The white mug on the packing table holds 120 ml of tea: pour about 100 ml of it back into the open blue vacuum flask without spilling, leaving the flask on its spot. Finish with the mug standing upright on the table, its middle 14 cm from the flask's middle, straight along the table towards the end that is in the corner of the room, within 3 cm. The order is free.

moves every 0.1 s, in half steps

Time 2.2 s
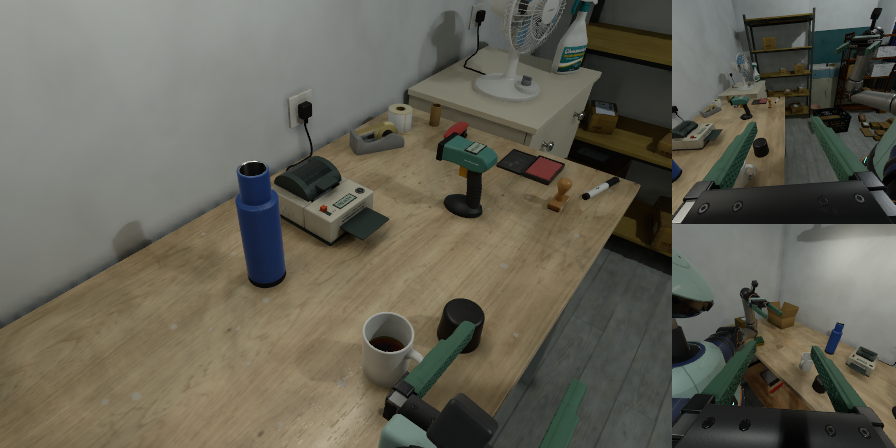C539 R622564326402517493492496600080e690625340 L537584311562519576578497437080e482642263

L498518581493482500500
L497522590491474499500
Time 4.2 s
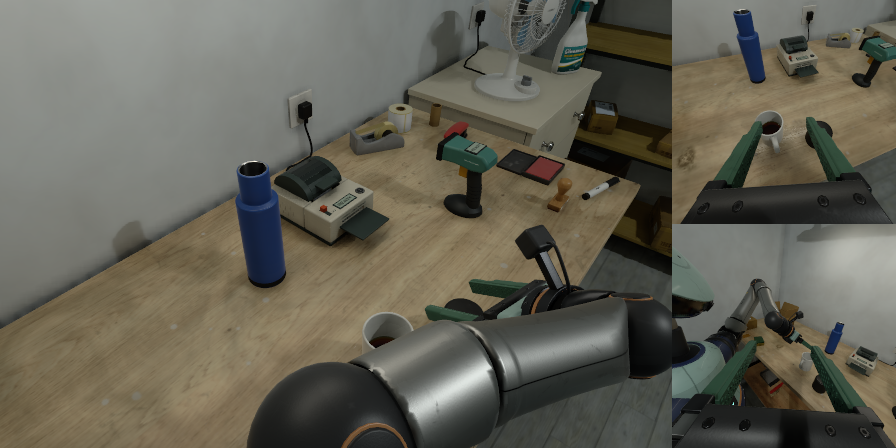C539 R622564326402517493492496600080e690625340 L536617354458561567582494557064e499562281

L507566485487468499492e542494577
L505584480488470497500e530524593
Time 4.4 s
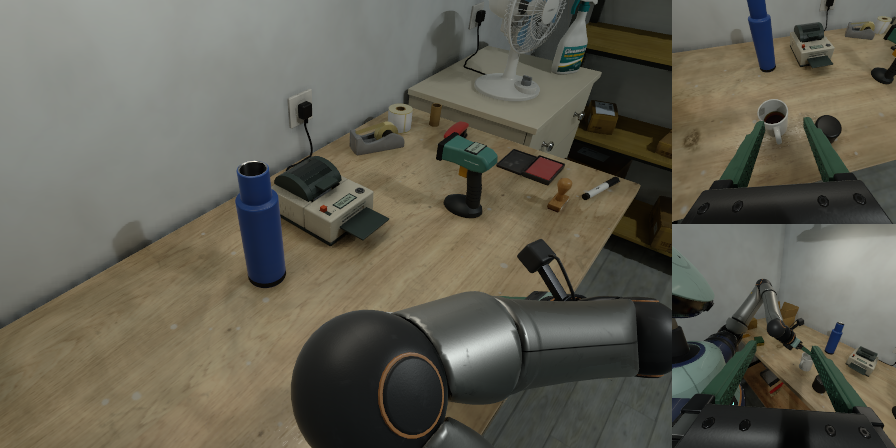C539 R622564326402517493492496600080e690625340 L537625352451565558574496567056e504561289

L504596479488472497492e521546597
L500590484491480499500e518546579
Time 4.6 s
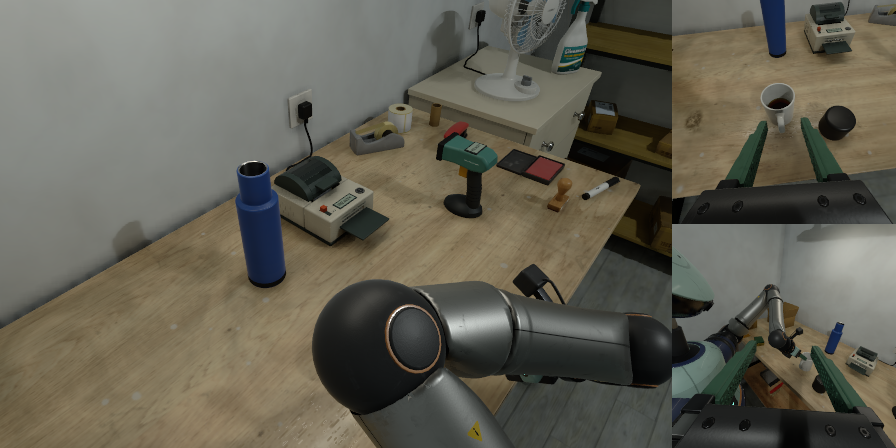C539 R622564326402517493492496600080e690625340 L537633350447567551568499573048e507566299

L498578492496490500500
L498560496
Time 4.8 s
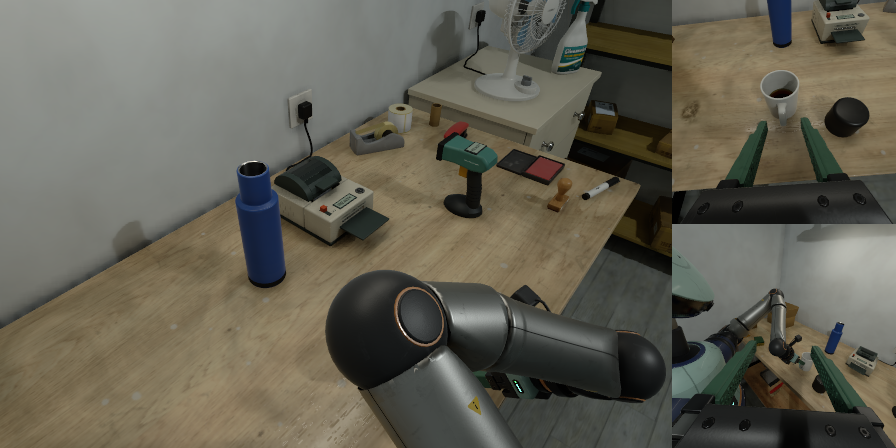C539 R622564326402517493492496600080e690625340 L537644349444568548565500576048e509570306

L497542501
L497522501
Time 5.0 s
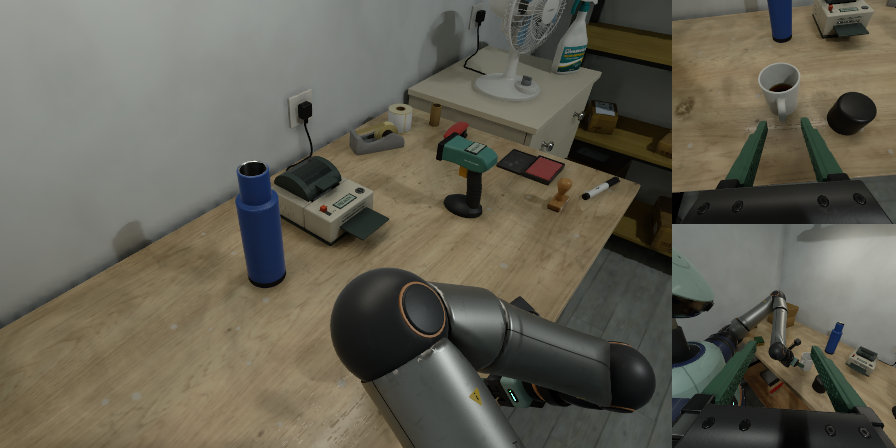C539 R622564326402517493492496600080e690625340 L537648349444568548565500576048e509572308

hold
hold
hold
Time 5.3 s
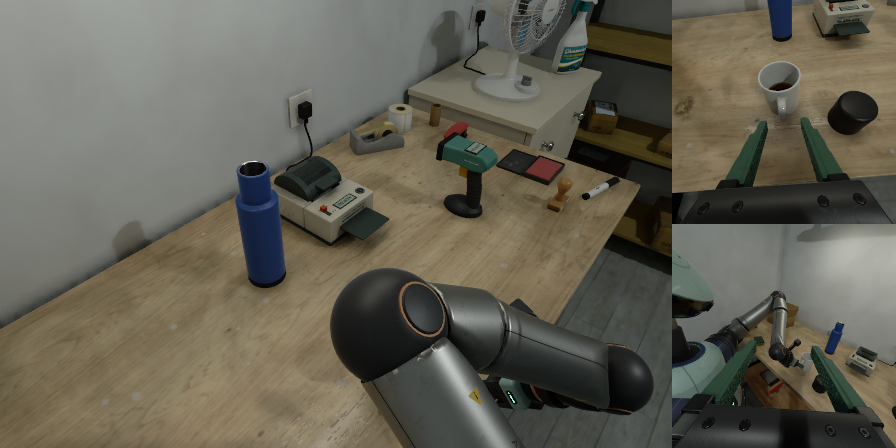C539 R622564326402517493492496600080e690625340 L536648349444568548565500576048e509572308

L491516506
L482536515
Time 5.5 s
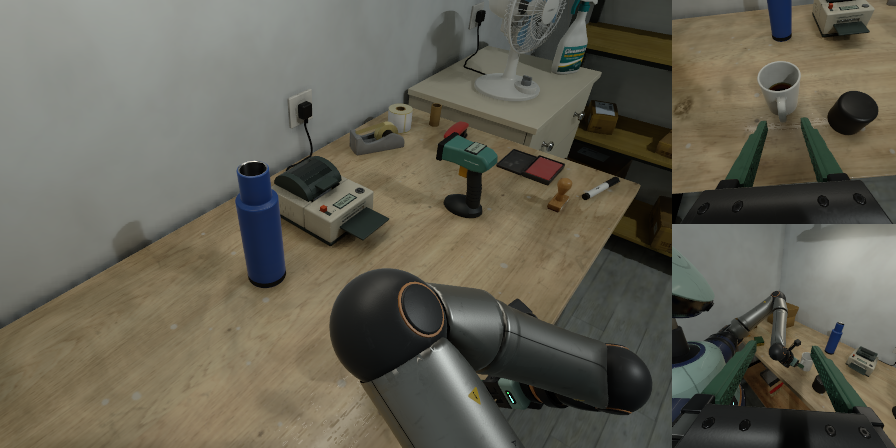C539 R622564326402517493492496600080e690625340 L536649350444568548565500576048e509573309

L474550519498498499500
L470554522498498499492
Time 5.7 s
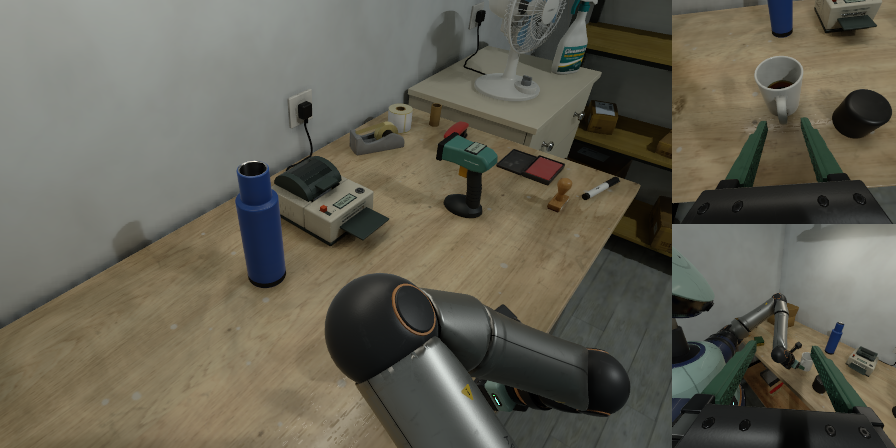C539 R622564326402517493492496600080e690625340 L533655352444568547564500576048e508576310

L473548521
L477538519500502500483e484528507
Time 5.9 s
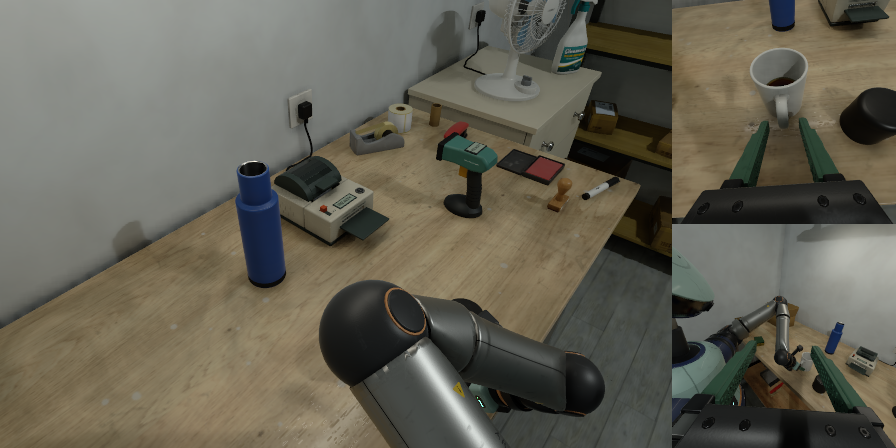C539 R622564326402517493492496600080e690625340 L530660354444568546564501577040e507579311

L484524514
L490516508
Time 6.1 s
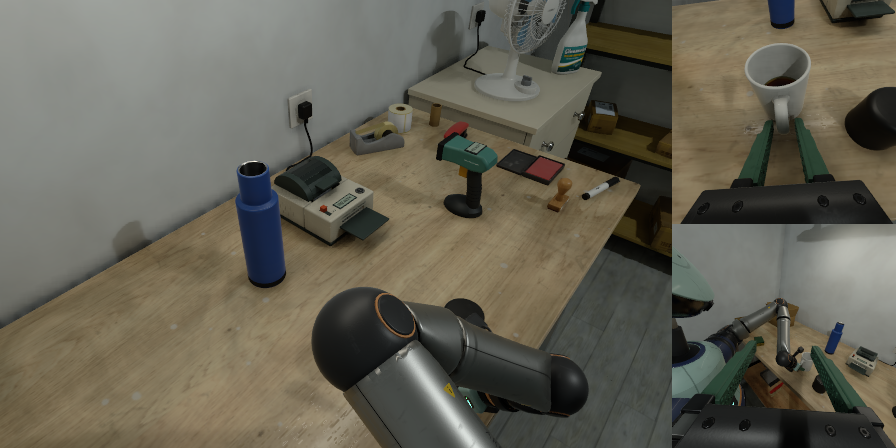C539 R622564326402517493492496600080e690625340 L528663356444568547565501576031e505581312

hold
hold
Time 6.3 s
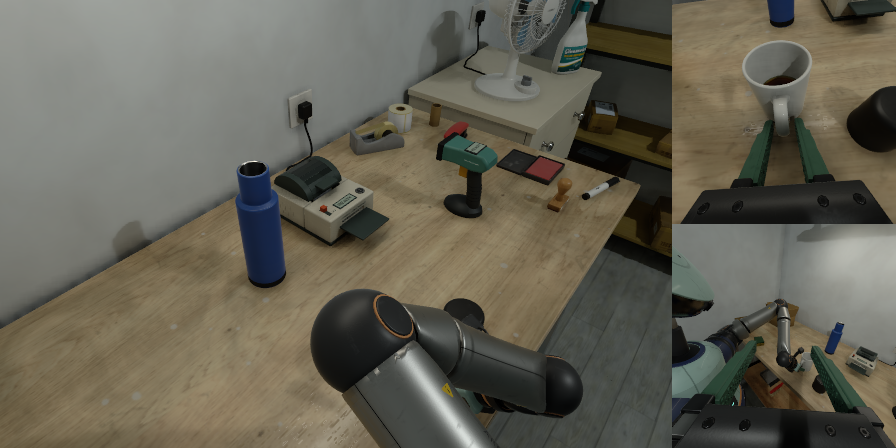C539 R622564326402517493492496600080e690625340 L527664356444568547565501576031e505582312

L500500500501500498469
hold
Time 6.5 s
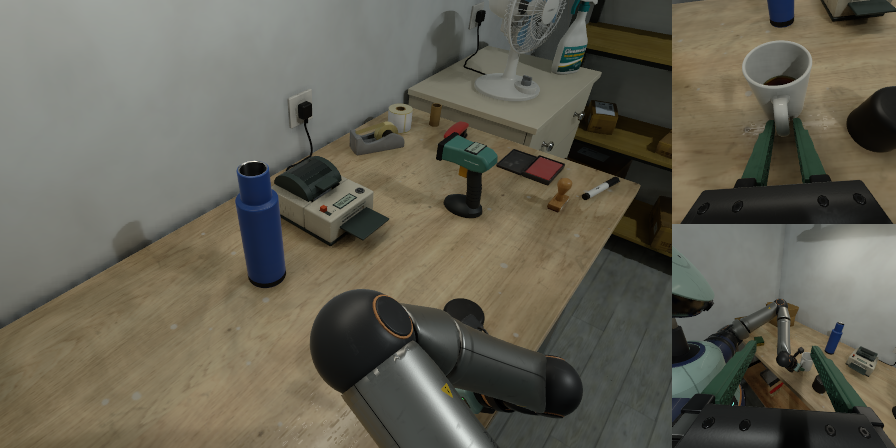C539 R622564326402517493492496600080e690625340 L527664356444568547565500576022e505582312

hold
hold
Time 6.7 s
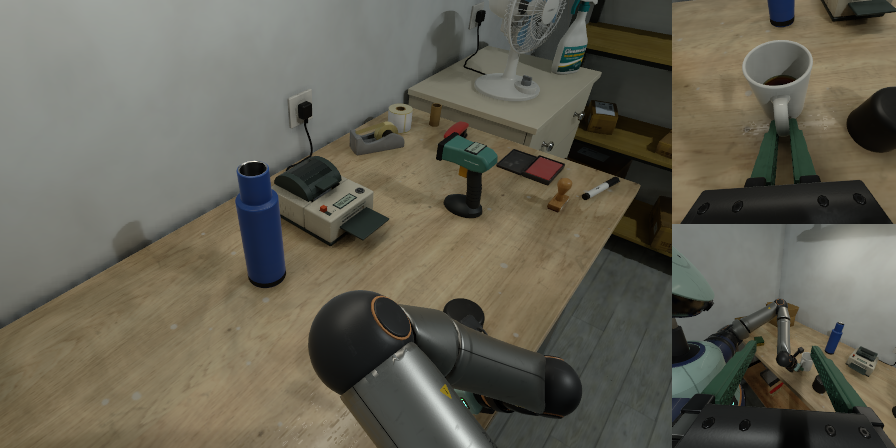C539 R622564326402517493492496600080e690625340 L527664356444569547565500576014e505582312

hold
L500498500500500500500
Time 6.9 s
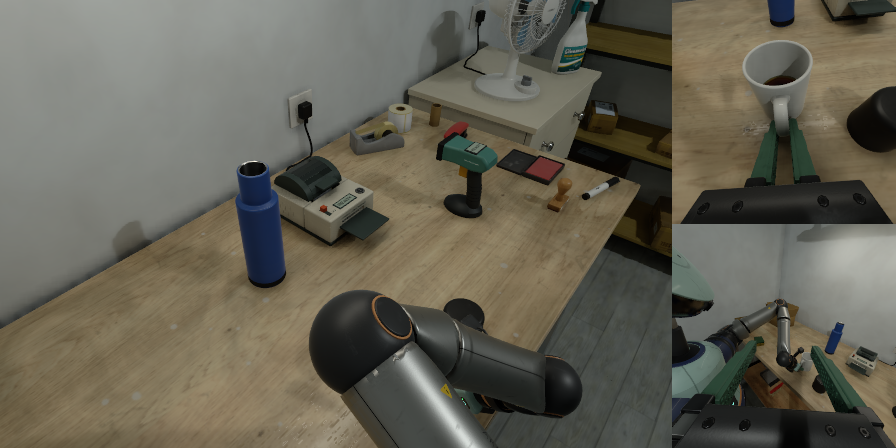C539 R622564326402517493492496600080e690625340 L527664356444569547565500576014e505582312

hold
hold
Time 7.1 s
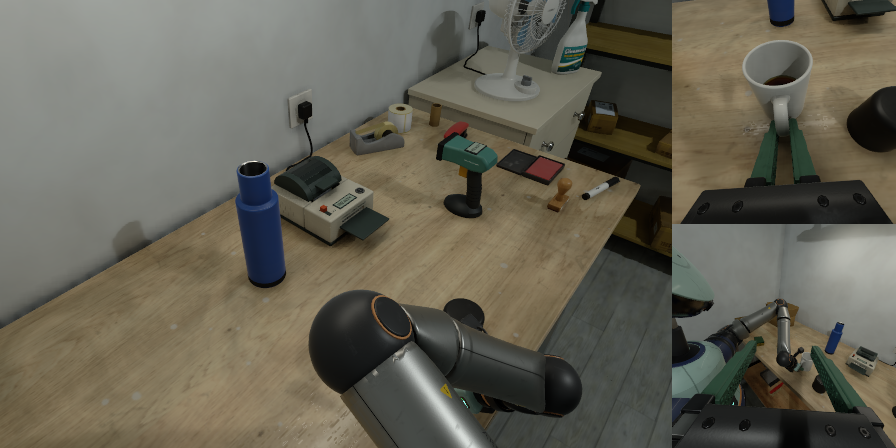C539 R622564326402517493492496600080e690625340 L527664356444569547565500576014e505582312

hold
hold
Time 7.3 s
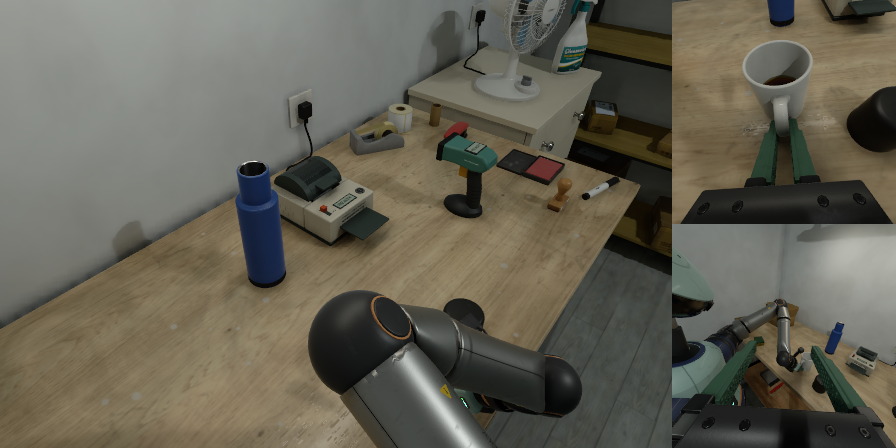C539 R622564326402517493492496600080e690625340 L527664356445569547565500576014e505582312

hold
hold
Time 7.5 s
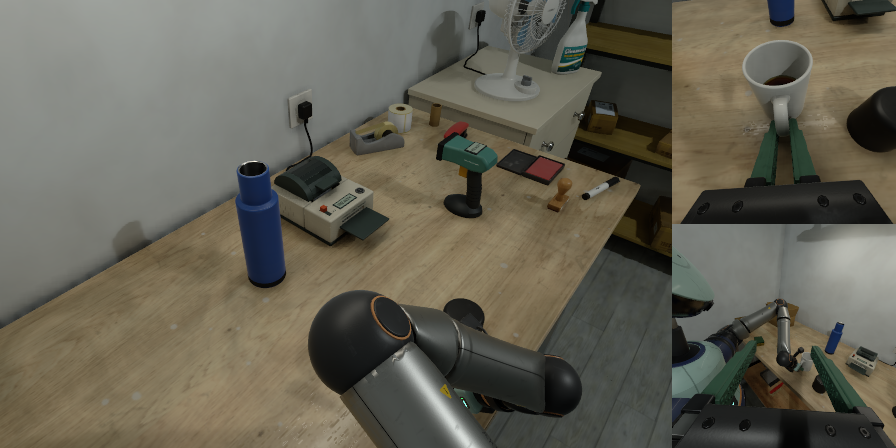C539 R622564326402517493492496600080e690625340 L527664356445569547565500576014e505582312

hold
L500486500
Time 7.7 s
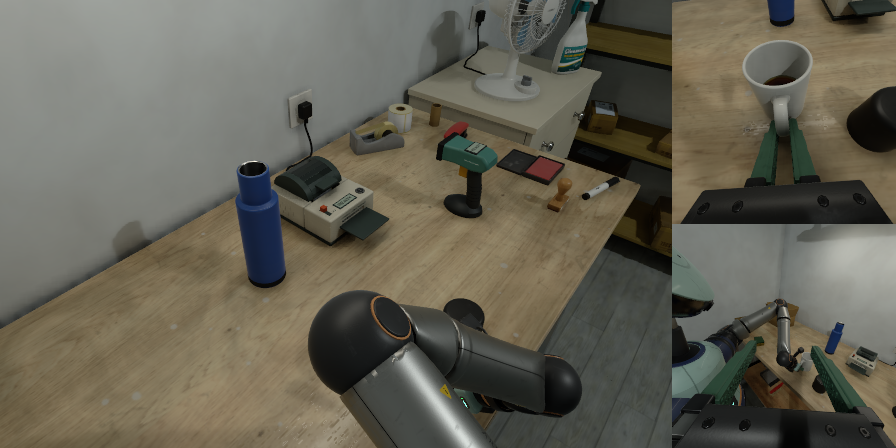C539 R622564326402517493492496600080e690625340 L527664356445569547565500576014e505582312

L499474502
L492458505
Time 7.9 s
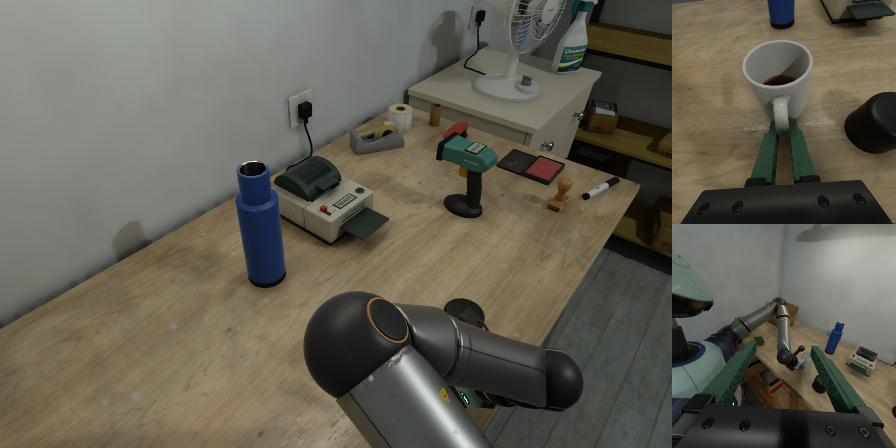C539 R622564326402517493492496600080e690625340 L527661356445569546565500576014e504581310

L484446507
L470438515502500504500
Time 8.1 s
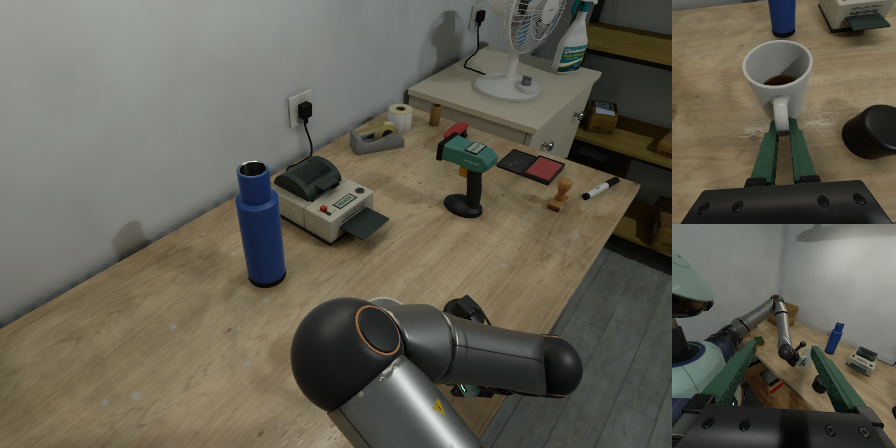C539 R622564326402517493492496600080e690625340 L525655357445569547565500576014e502578306

L457434521
L442434526e461496441
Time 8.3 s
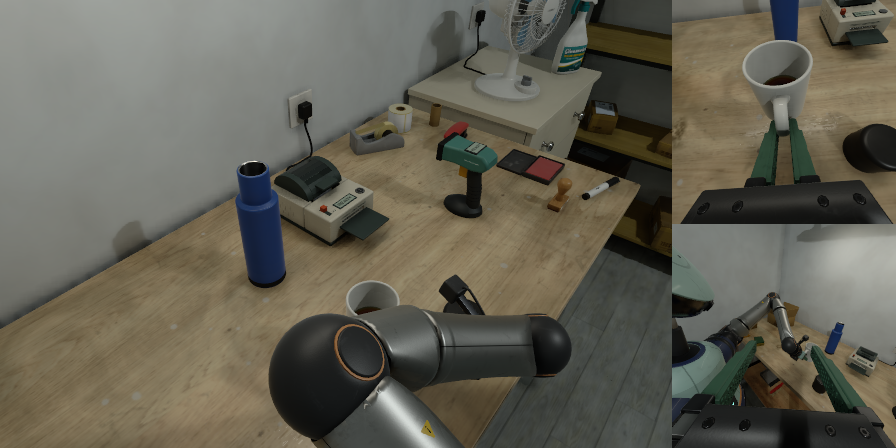C539 R622564326402517493492496600080e690625340 L519648360445569547565500576014e498576300

L430434530500500504500e460506443
L422438532496502510500
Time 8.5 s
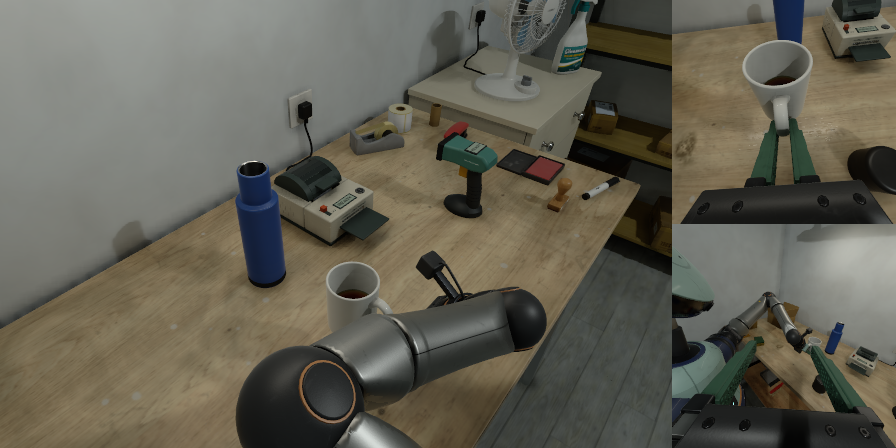C539 R622564326402517493492496600080e690625340 L511641363444569546565502576014e494577294

L417442532494502510500
L415446532493504512500
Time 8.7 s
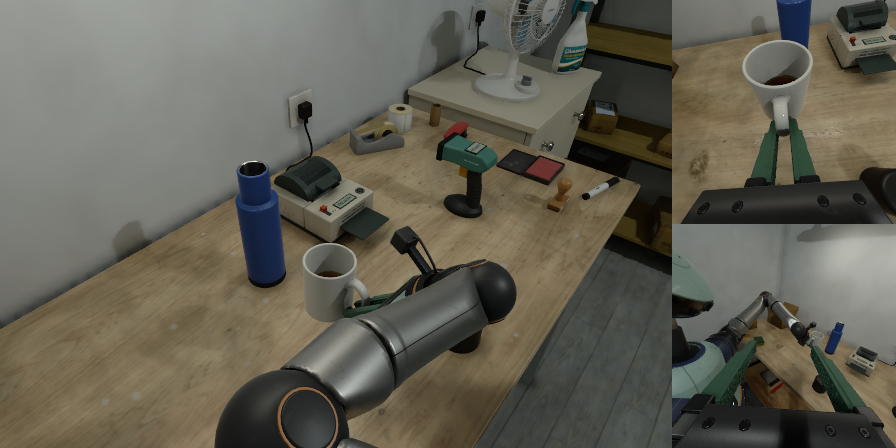C539 R622564326402517493492496600080e690625340 L502636367443569544566506575014e491578289

L415450532492506514500
L413454531490508517500
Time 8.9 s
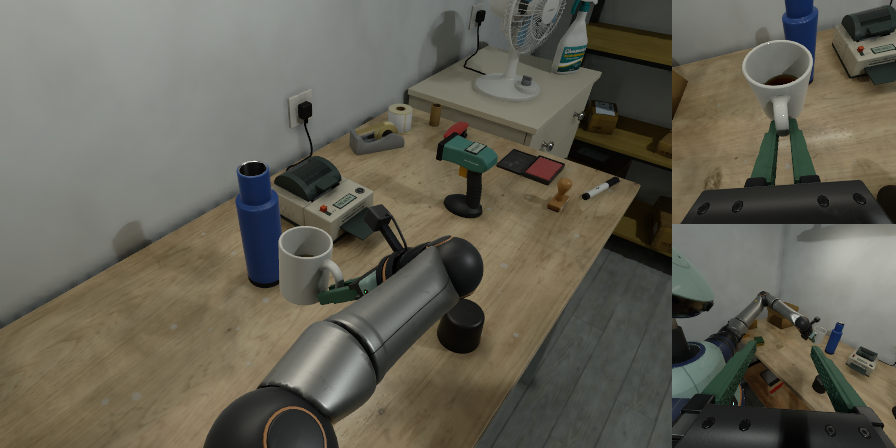C539 R622564326402517493492496600080e690625340 L493631370441569543567512573014e489578286

L412454533489510519500e492508490
L410454532487510518500
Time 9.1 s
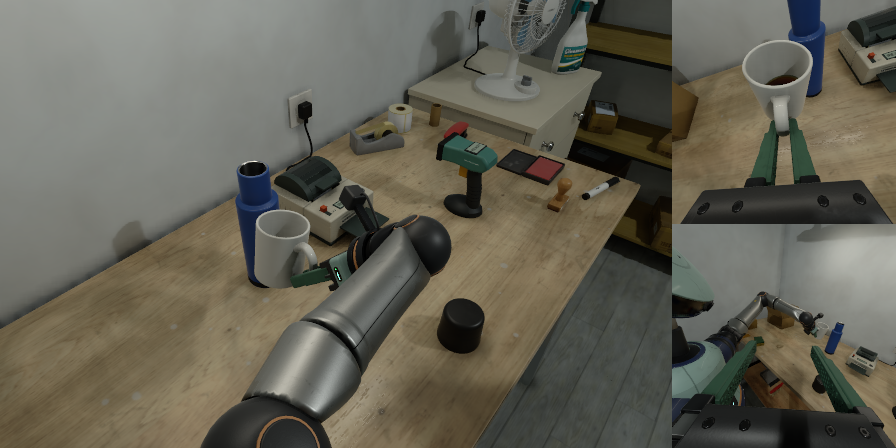C539 R622564326402517493492496600080e690625340 L483626374439567542569520569014e488579285

L412456533487512518500
L412456537487516520500
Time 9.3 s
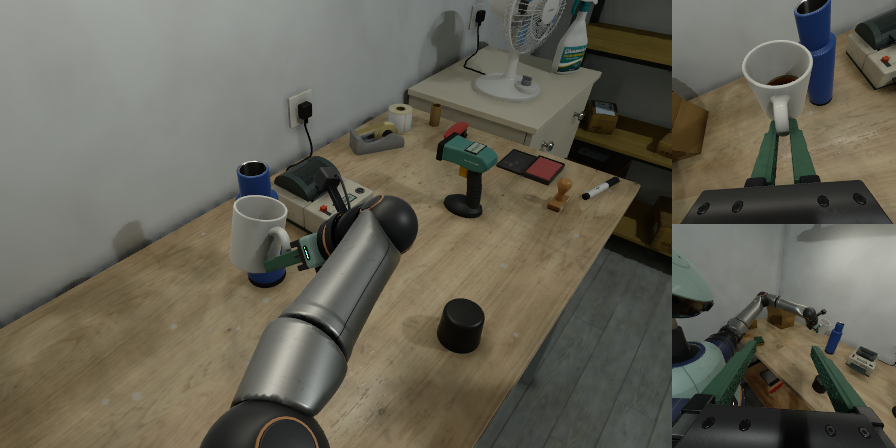C539 R622564326402517493492496600080e690625340 L473622377437566541572528564014e488579285

L413456538489518522500
L415458539488518523500
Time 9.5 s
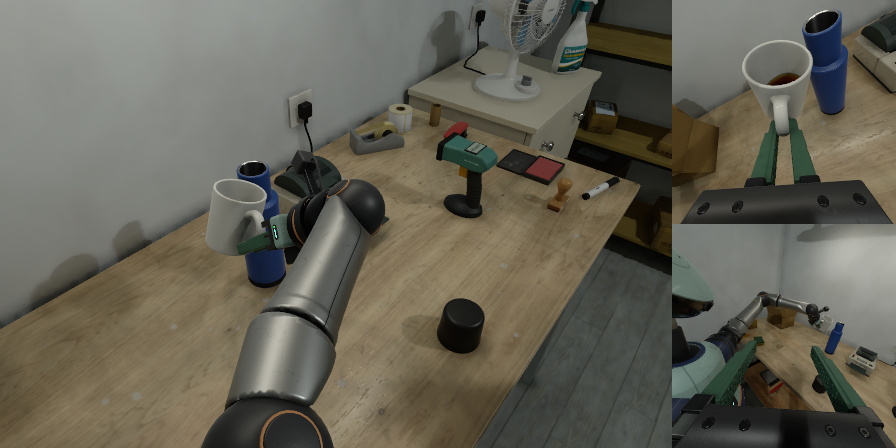C539 R622564326402517493492496600080e690625340 L463618381436564542574536558014e489579286

L416458542488520523500
L425462543489522522500
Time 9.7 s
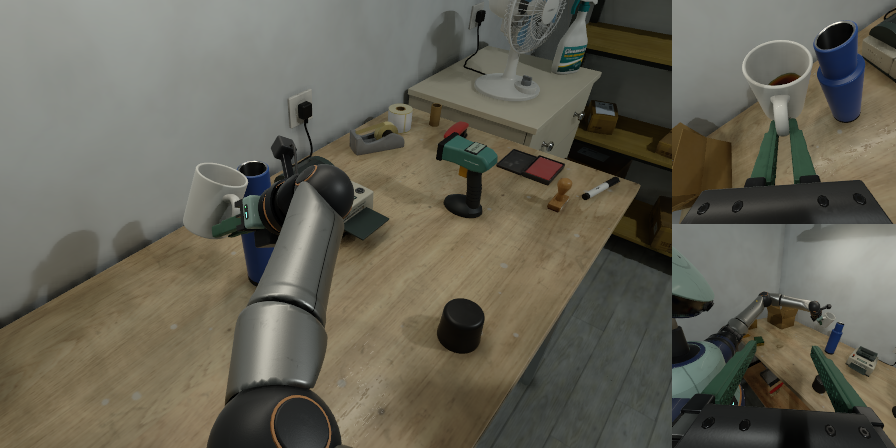C539 R622564326402517493492496600080e690625340 L453614386435562544575544550014e490578288

L434466542492522521500
L450468540495518520500
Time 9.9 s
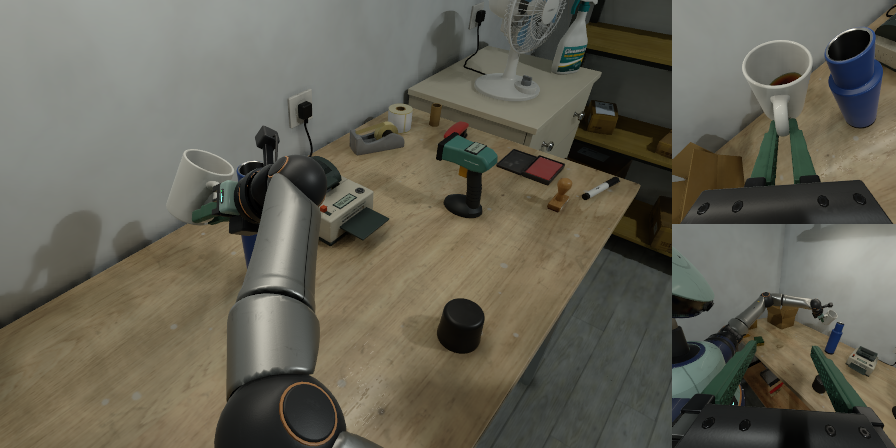C539 R622564326402517493492496600080e690625340 L446611390434559547575551542014e491579290

L464472536496516518500
L481474535496512514500
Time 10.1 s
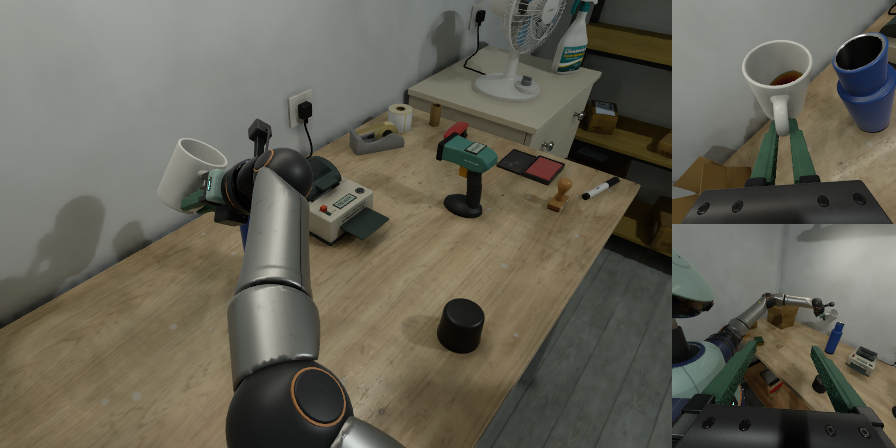C539 R622564326402517493492496600080e690625340 L442609393433556549574556537014e492579293

L495478532498510511500
L507484523500506507500
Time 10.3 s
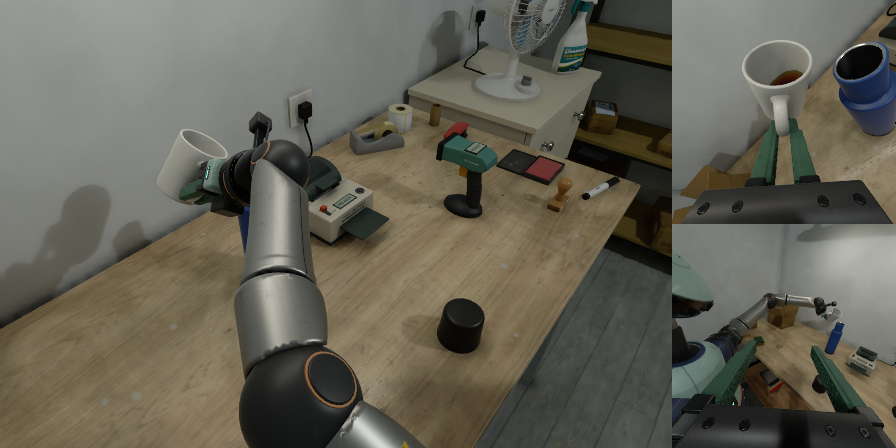C539 R622564326402517493492496600080e690625340 L442607397433555550574559534014e494579296

L513490513
L510494506
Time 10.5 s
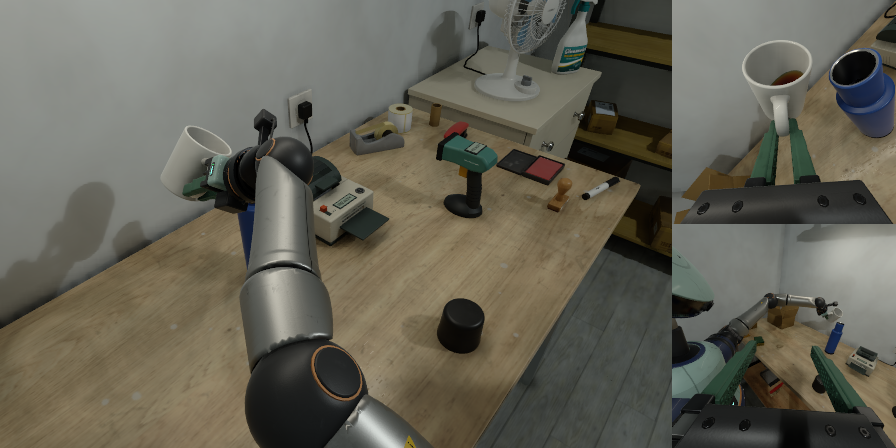C539 R622564326402517493492496600080e690625340 L443607398433554551573559534014e495578297

hold
hold
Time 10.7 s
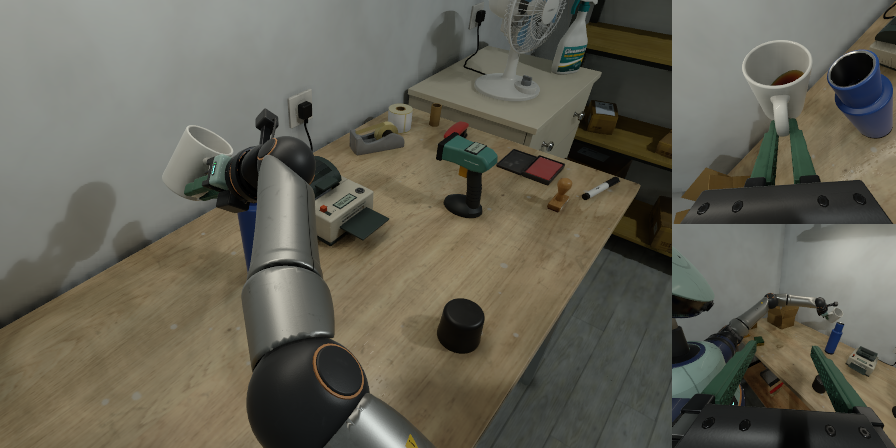C539 R622564326402517493492496600080e690625340 L443607398433554551573559534014e495578297

hold
L502494501501500505500
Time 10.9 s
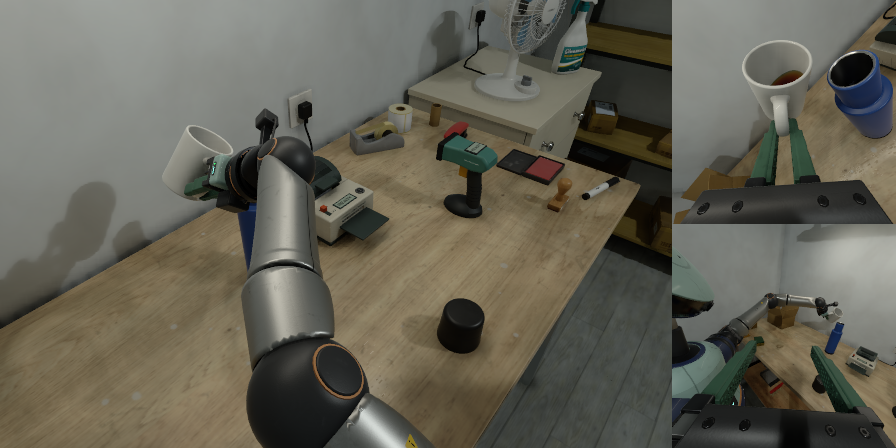C539 R622564326402517493492496600080e690625340 L443607398433554551573559534014e495578297

L502492501498502511500e497504501
L506490501496504514500
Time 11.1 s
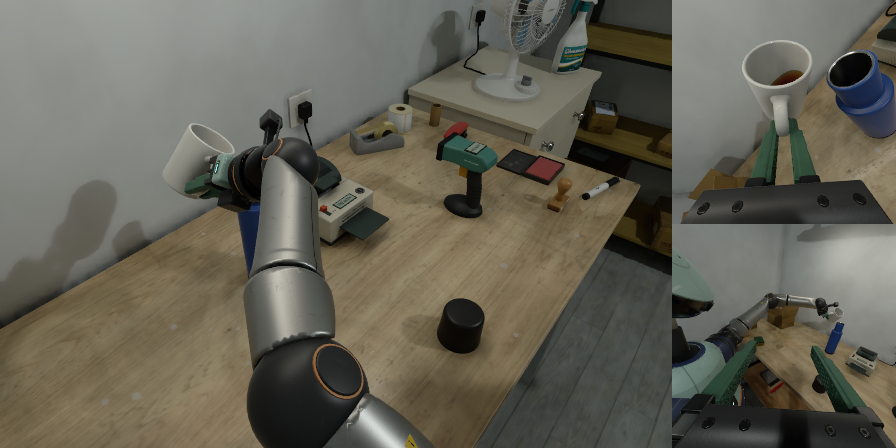C539 R622564326402517493492496600080e690625340 L444606398431552550571563532014e495579297

L508492502495506516500
L511490505496506518500
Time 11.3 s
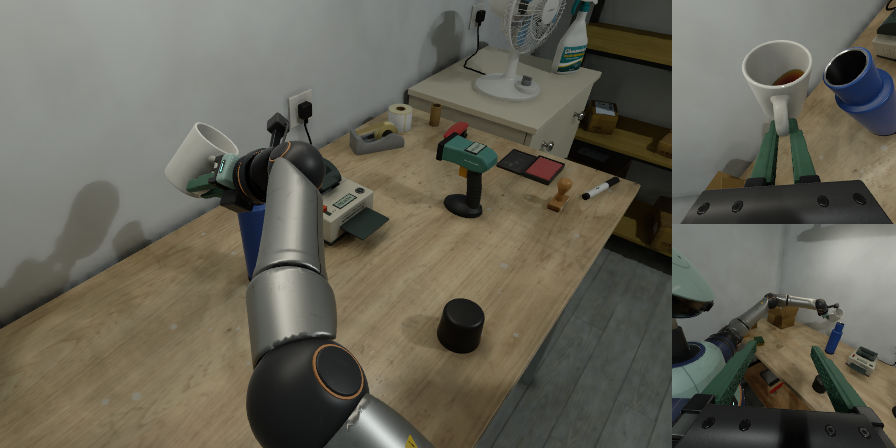C539 R622564326402517493492496600080e690625340 L444605398429549551568568529014e495578297

L511488505496506518500
L511488505495508520500
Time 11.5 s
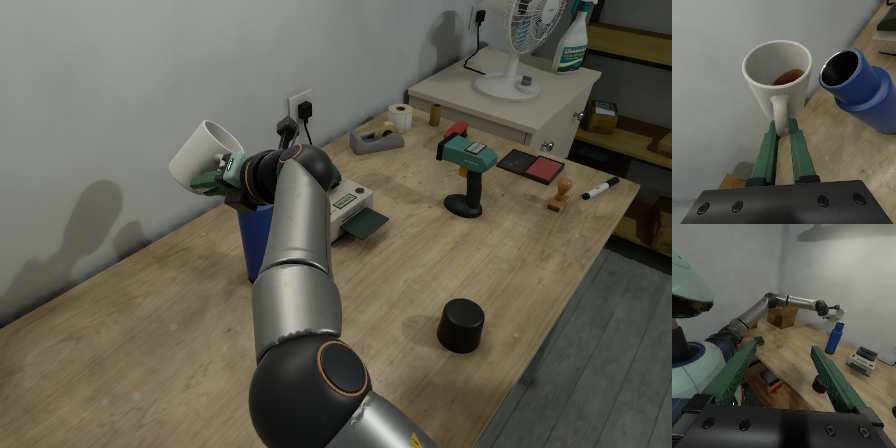C539 R622564326402517493492496600080e690625340 L446604399427545552563573526014e495578297

L511490505495508520500
L509492505495506520500
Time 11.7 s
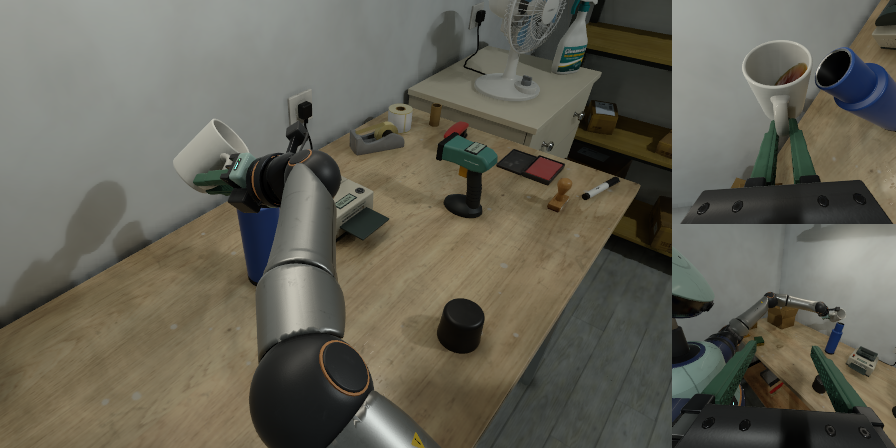C539 R622564326402517493492496600080e690625340 L447604400425541553558578522014e495577297

L507492504496506518500
L504492505496506518500
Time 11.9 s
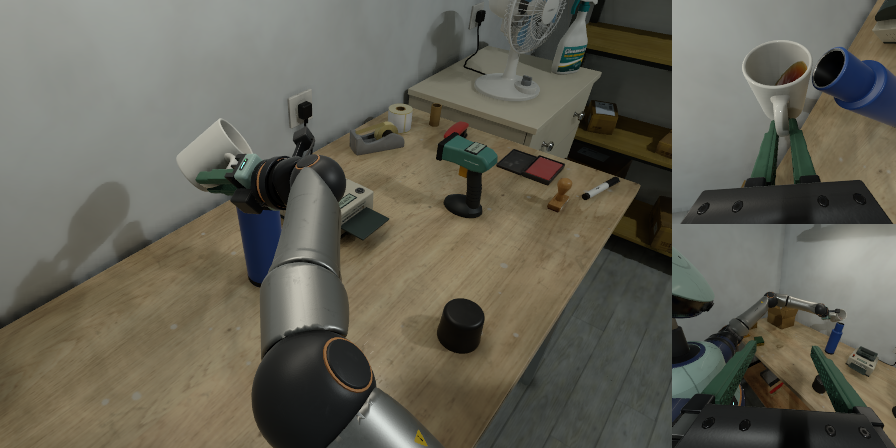C539 R622564326402517493492496600080e690625340 L447603400424537554553583518014e496576297

L501492503497504517500
L501494503498504515500
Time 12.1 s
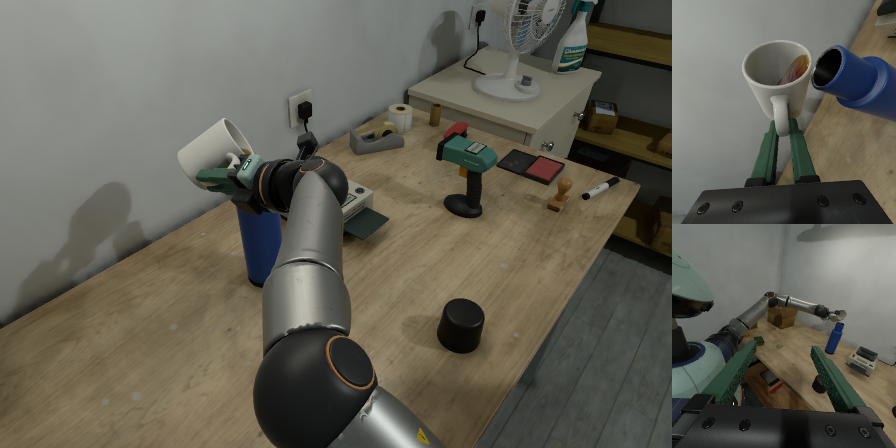C539 R622564326402517493492496600080e690625340 L447603401423533554548586516014e496576297

L497494501499504513500
L496494500498504511500
